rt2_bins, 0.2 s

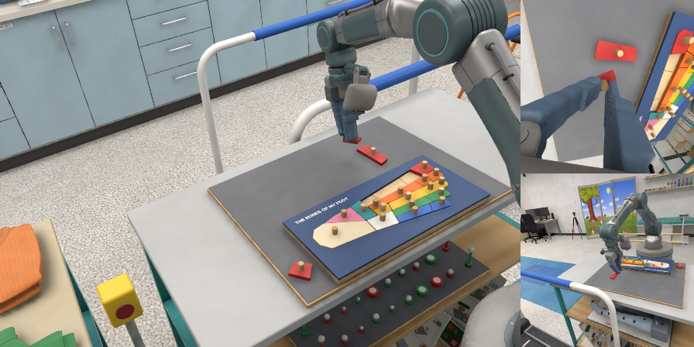R 649 -78 883, -22 3 -97, -96 16 23, 11. Base. Camera -133 571 1508, 73 -36 -58, -51 -85 -11

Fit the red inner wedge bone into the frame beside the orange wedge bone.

0 105 139 128 128 127 58 228 128 128 128
